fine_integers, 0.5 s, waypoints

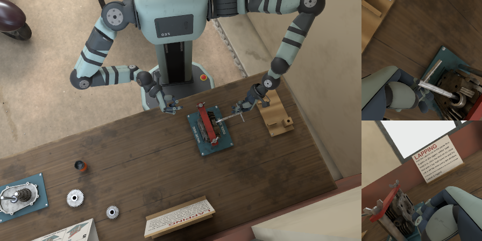R 378 -15 101, 28 94 -17, 96 -29 -1, 0, tips 17 37 67, 15 40 104, 5 37 62, -8 34 55. L 432 198 124, 18 -94 -28, -10 -30 95, 0, tips 12 -52 97, 18 -35 103, 4 -24 94, -9 -37 46. Base. Camera 834 -45 1335, -31 2 -95, 13 99 -2
37752,-1511,10103,-15653,-11520,-13073,0,1741,3715,6730,1474,4009,10422,515,3679,6208,-814,3413,5530,43202,19838,12363,18592,290,2387,0,1244,-5185,9709,1827,-3532,10257,351,-2400,9430,-859,-3677,4627,0,0,0

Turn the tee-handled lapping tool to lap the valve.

37773,-1404,10073,-15662,-11526,-13058,0,1775,3698,6751,1489,3951,10402,516,3678,6199,-812,3413,5520,44201,20130,13517,15470,11025,-5727,0,1859,-7114,8169,1409,-2119,9404,335,-2339,9375,-853,-3633,4669,-4,1,1
